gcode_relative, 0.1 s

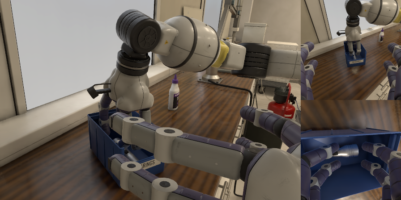R 885 -66 69, 21 -14 -97, 78 -58 25, 63, tips 29 -45 235, 29 44 234, -29 44 234, -29 -44 234. L 631 196 261, 71 -69 -13, -71 -70 -9, 202, tips 29 117 235, 29 -117 234, -29 -117 234, -29 117 234. Camera 597 515 432, 30 -89 -35, -94 -33 4

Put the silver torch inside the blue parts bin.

T1 G91 G1 X-2.8 Y1.5 Z20.2 A0.0 B0.0 C0.0 S62.4
